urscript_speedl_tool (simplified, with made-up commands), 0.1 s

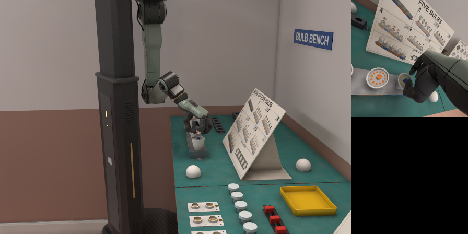R 90 496 1442, 0 100 0, 93 0 -38, 8, tips 22 37 128, 24 75 130, 8 53 87, -13 48 77. Base. Camera 593, 0 28 96, 100 2 0

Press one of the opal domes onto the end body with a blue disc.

speedl(in_tool([-0.002, 0.001, -0.045, 0.00, 0.00, 0.00]), a=5)
rq_move(238)
set_thumb([0.000, 0.000, 0.000])
set_index([0.000, 0.000, 0.000])
set_middle([0.000, -0.001, 0.009])
set_ring([0.000, 0.000, 0.000])
set_base([0.000, 0.000, 0.00])
